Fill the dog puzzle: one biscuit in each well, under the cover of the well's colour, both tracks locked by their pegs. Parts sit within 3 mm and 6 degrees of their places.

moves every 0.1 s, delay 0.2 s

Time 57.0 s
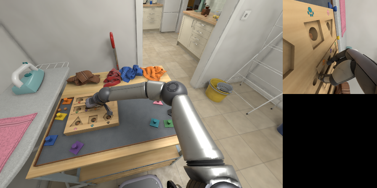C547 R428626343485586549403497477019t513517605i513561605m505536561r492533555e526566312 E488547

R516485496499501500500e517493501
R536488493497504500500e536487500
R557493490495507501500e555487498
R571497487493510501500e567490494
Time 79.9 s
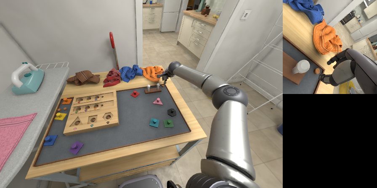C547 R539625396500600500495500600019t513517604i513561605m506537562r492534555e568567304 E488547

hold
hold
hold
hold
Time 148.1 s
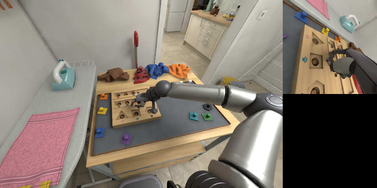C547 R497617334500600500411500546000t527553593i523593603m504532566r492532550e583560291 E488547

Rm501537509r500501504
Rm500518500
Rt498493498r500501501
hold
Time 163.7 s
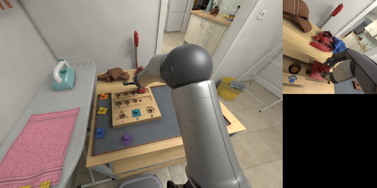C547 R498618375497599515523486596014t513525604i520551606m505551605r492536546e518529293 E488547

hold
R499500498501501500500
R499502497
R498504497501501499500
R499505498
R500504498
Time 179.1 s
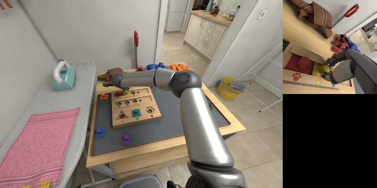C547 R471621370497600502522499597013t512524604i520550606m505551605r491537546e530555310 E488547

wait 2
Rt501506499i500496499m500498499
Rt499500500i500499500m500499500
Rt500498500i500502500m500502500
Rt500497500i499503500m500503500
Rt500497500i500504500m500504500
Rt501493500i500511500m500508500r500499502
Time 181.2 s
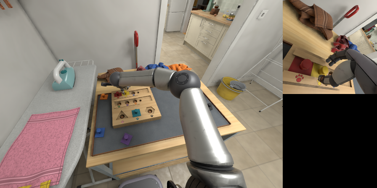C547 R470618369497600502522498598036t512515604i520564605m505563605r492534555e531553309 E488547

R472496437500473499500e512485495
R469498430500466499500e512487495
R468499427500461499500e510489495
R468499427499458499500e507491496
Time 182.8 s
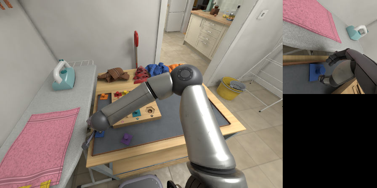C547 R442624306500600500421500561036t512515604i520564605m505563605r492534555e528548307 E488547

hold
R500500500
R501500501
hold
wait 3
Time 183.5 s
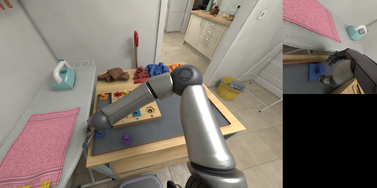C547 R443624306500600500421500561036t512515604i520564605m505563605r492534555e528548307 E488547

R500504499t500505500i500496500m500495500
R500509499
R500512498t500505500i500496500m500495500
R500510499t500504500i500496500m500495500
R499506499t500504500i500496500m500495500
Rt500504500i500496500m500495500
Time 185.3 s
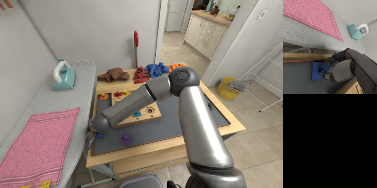C547 R443626306500600500422500562014t513525604i520553605m505550605r492534552e528550308 E488547

R526465531502523502500t500509498r500500498
R538480545502529502500r500500498e531492496
R546493556502534503500
R550498560503537503500t500509497m500495498r500501498
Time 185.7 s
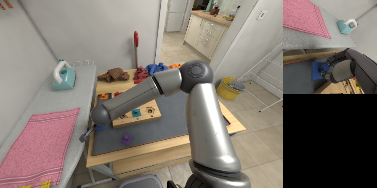C547 R452615317498600502441497581014t513525605i520553605m505550605r492534549e535543306 E488547

R550499561503539504500t501510497i500495499
R550499560504541503500t501511497m500494498e519505500
R550500560504541503500i499495498r500501499
R550500560504541503500
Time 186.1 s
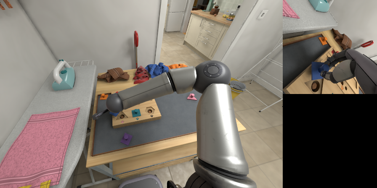C547 R466614335495600506477493597014t513526604i520553605m505550605r492535548e544544305 E488547

R549500560503539503500
R549499560503537503500e506509503
R547499557503532503500e505512504
R543499552503527502500e503512505
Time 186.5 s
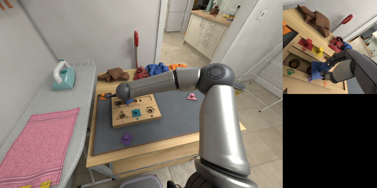C547 R483615356496599511522490597013t513525604i520553605m505550605r492536547e547547306 E488547

R536502543502520502500
R527503533502514501500
R517507520501509500500
R508508510
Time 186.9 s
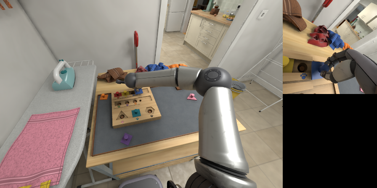C547 R496615371497599514547489587013t513525604i520553605m505550605r492536547e548551307 E488547

R502507503
hold
hold
hold
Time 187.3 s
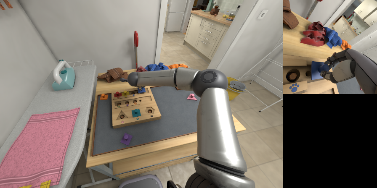C547 R498618374498599515551488585013t513525604i520553605m505550605r492536547e547552308 E488547

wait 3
R499499498
hold
hold
R499498499
hold
hold
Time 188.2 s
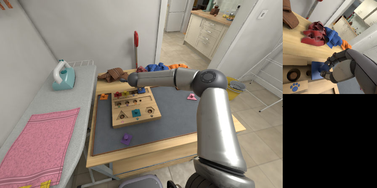C547 R498618374498599515551488585013t513525604i520553605m505550605r492536547e547552308 E488547

R499502499500499499500
R499505499499498498500
R499506498
R499504496
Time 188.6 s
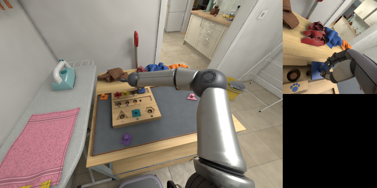C547 R498619374498599515550488586013t513525604i520553605m505550605r492536547e547552308 E488547

R500502496499499499500
R500501498498500499500
R499501501494500499500
R498502503491500498500
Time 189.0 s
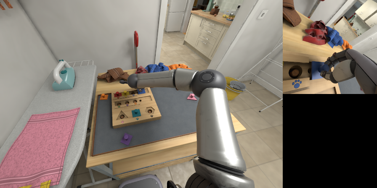C547 R498620373500599513549489587013t513526604i520553605m505550605r492536547e547553308 E488547

R498502504489500498500
R498503504489500497500
R498502503492500498500t500511497i500495499
hold
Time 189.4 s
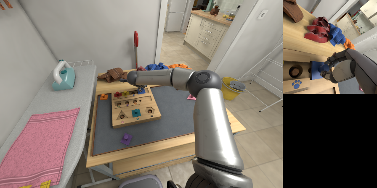C547 R498621374502600502549497587013t513526604i520553605m505550605r492536547e544554309 E488547

hold
hold
hold
R494500498
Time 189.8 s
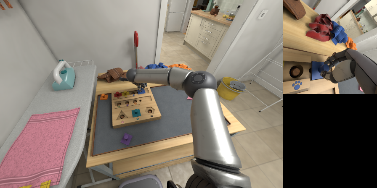C547 R497621375503600498549500587013t513526604i520553605m505550606r492536547e542555310 E488547

R487500496
R476500494e484504502
R469499492e480505502
R469499492
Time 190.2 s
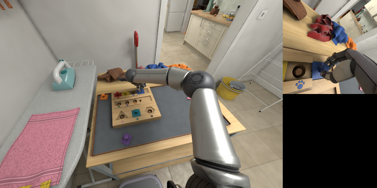C547 R493621374503600498549500587013t513526604i520553605m505550605r492536547e540555310 E488547

R473499493
R480500494
R486500496
R492500497
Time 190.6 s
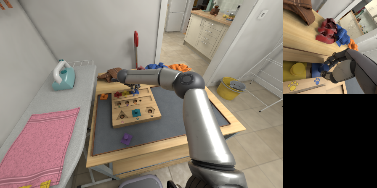C547 R485621372503600499549500587013t513526604i520553605m505550606r492536547e533556310 E488547

hold
hold
hold
Rt500508498i499497499m500496499
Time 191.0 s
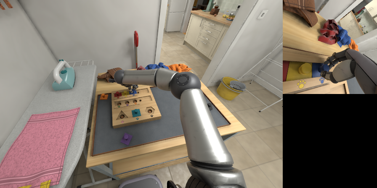C547 R483621372503600499549500587013t513526604i520553605m505550606r492536547e531556310 E488547

Rt500503500i500499500m500499500
Rt500499500i500501500m500501500
Rt500498500i500502500m500502500
Rt500497500i500503500m500503500
R499499499t500496500i500504500m500504500
Rt500491499i500509500m500511499r500499504
Rt500493499i500507500
Rt500495500r500500505
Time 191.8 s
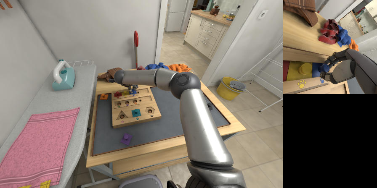C547 R483621372503600498549500587022t513521605i521557605m505555606r492536547e531556310 E488547

Rm500503500r500499505
Ri499501500
Rr500499503
hold
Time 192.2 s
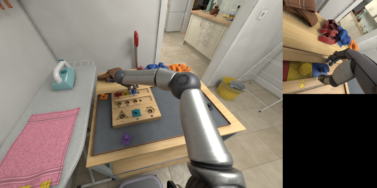C547 R483621372503600498549500587036t512515605i520563605m506564605r492534554e531556310 E488547

hold
R500497499
R500489499
R503482499
R522482498
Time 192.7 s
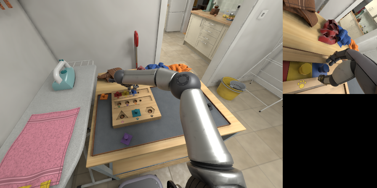C547 R483620372503600498549500587036t512515605i520564605m506564605r492534555e532556310 E488547

R545488497500499500500e544489495
R566494496500498501500e563491491
R577497496e571495486
R581499495501497501500e571498480
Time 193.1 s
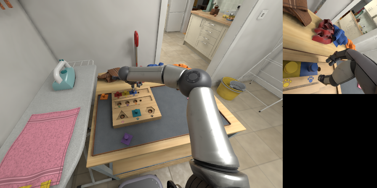C547 R495616371503600499548500588036t512515605i520564605m506564605r492534555e543552309 E488547

R581499495e569502475
R580499495500497500500
R581499495500497500500
R581500496500497500500
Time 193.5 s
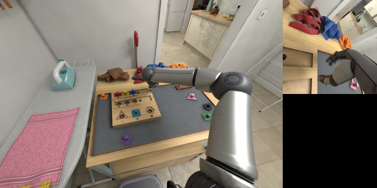C547 R525616370502600499545500589036t512515605i520564605m506564605r492534555e566552301 E488547

R581500496500497501500e554518461
R581500496500497501500e549523460
R581500495500497501500e543526461
R580501496e536526462
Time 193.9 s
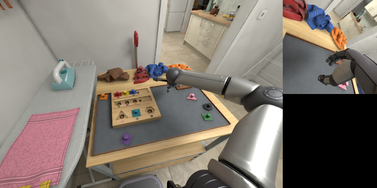C547 R549616369500600499542500591036t512515605i520564605m506564605r492534555e584557289 E488547

R576504496501498500500
R566510496
R553515497
R535517498500499499500
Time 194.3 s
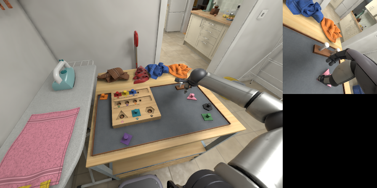C547 R574617368500600500539500592036t512515605i520564605m506564605r492534555e595565277 E488547

R518517499
R506512499
hold
R500501499500500500500
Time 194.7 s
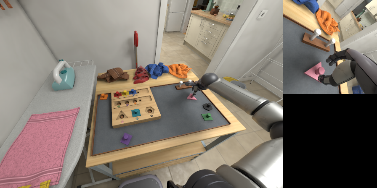C547 R583623368500600500539500592036t512515605i520564605m506564605r492534555e597568274 E488547

hold
hold
hold
hold
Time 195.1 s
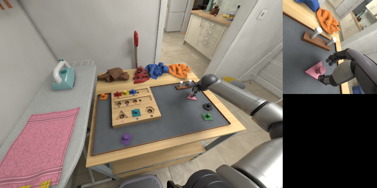C547 R584623368500600500539500592036t512515605i520564605m506564605r492534555e597568274 E488547

hold
R498499501
hold
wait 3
R500504498t500506500i500495500m500495500
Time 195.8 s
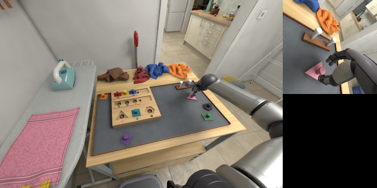C547 R583623368500600500539500592036t512515605i520564605m506564605r492534555e597568274 E488547

R500508498
R500511498m500495500
R499510499t500505500i500495500m500495500
R499506499t500505500i500495500m500495500
Ri500495500m500495500
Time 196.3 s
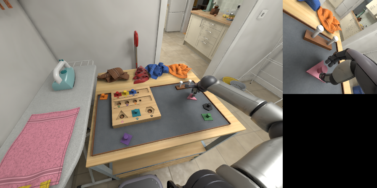C547 R584626367500600500539500592025t513521605i520558605m505558605r492534555e597569274 E488547

Rt500504500i500495500m500495500
Rt500505500i500495500m500495500
Rt500500499i501500500m500497500
Rt500505498i500498499m500499499
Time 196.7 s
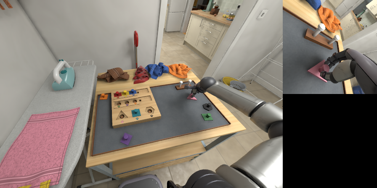C547 R584627367500600500539500592015t513525605i520553606m506552606r492534555e597569274 E488547

Rt501509497i499496498m500497498r500500498
hold
R499494499i499497499r500500497
R499485499500499500500
R492470497r500500498
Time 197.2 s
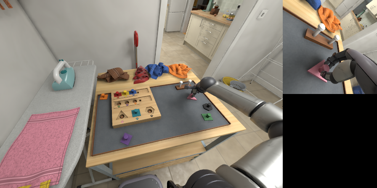C547 R584627367500600500539500592014t513525604i520553605m506552605r492534553e597569274 E488547

R482454494499497500500i500496499r500500498
R465450488499496500500
R447456481498494500500r500500498
R432471476498494500500
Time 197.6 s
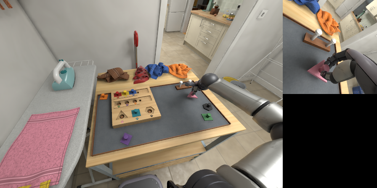C547 R580617366500600500537500593014t513526604i520553605m506552605r492534551e597567273 E488547

R424484474497493500500t501508498i499496499r500500498
R420493473497492500500t501510498m499496499r500501498e487482517
R420498472497492500500t501511497i499495499m499495498e483480521
R419500471497491500500e478477525
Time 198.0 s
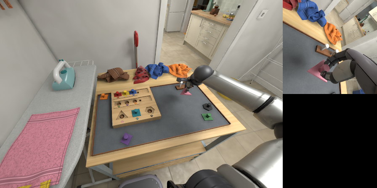C547 R559608359500600497530502595014t513526604i520553605m506552605r492534549e595562276 E488547

R419500471497491500500i499493498r500501499e472473528
R419499471496491500500e466472530
R420500472496491500500
R420500472496491500500
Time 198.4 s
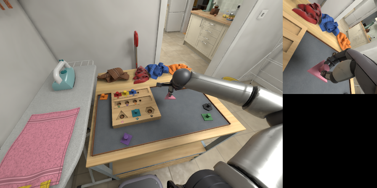C547 R532608350501600494520505598013t513526604i520553605m505552605r492535548e586554285 E488547

R419500472497491500500
R419500471497492500500e443478529
R419500471497492500500e439483527
R421502472498493500500e437488524
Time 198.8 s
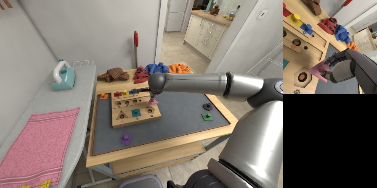C547 R506608341502600490510509599013t513526604i520553605m505552605r492536547e569544295 E488547

R425506473498494501500e436492520
R435512477498495501500e442498516
R450518482e453504513
R467521488499497500500
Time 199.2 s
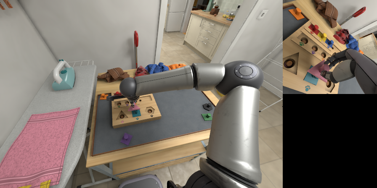C547 R478610331504599488502512599013t513526604i520553605m505552605r492536547e549541302 E488547

R483520493
R493514497
R498508498
hold
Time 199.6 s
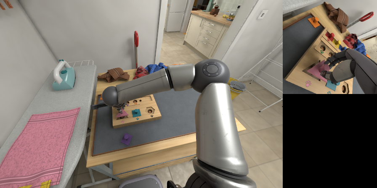C547 R470616328504599487500513599013t513526604i520553605m505552605r492536547e540543305 E488547

hold
hold
hold
hold
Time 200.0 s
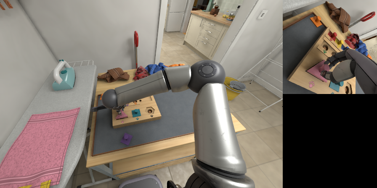C547 R470617327504599487500513599013t513526604i520553605m505552605r492536547e539544305 E488547

hold
R501500500
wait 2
R500499499
hold
R499499499
hold
R499500498501500501500
R499500497502499502500
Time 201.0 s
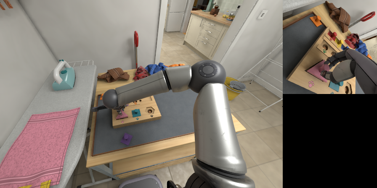C547 R470618328504599487500513599013t513526604i520553605m505552605r492536547e539544305 E488547

R499502497
R499503499
R499503502
R499502504
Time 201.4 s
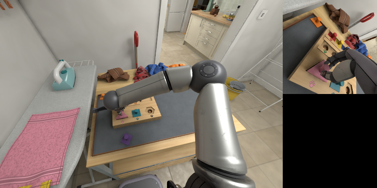C547 R470618327502599488499512599013t513526604i520553605m505552605r492536547e540544305 E488547

R499502503501500500500
R499502501502500501500
R500503498506500501500
R500503496508500502500
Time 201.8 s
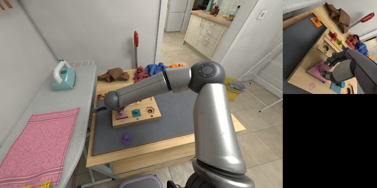C547 R469619328502599489498511599013t513526604i520552605m505551605r492536547e540544306 E488547

R500504495510500502500
R500504494510500502500
hold
R500502496
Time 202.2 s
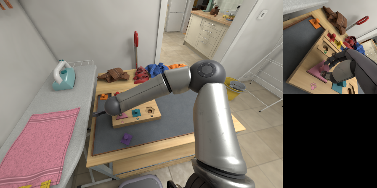C547 R470620327500600499498501600013t513526604i520552605m505551605r492536547e539543305 E488547

hold
hold
hold
Rt500508498i499495499m500497499
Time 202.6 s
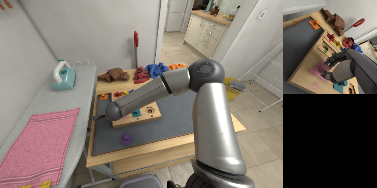C547 R470621326499600502498498600015t513525605i520553606m505552605r492536547e538543305 E488547

Rt500503500i500498500m500499500
Rt500499500i500501500m500501500
Rt500498500i500502500m500502500
Rt500497500i500503500m500503500
Rt500496500i500504500m500504500
Rt500492500i500509500m500510500r500499504
Rr500498505
Rr500498505
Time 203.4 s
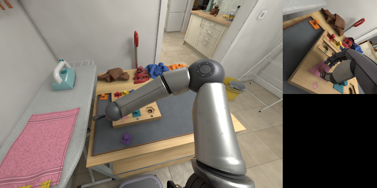C547 R470621326499600502498498600022t512521605i520557606m505556605r492536547e538543305 E488547

Rr500499504
Rr500500503
hold
hold
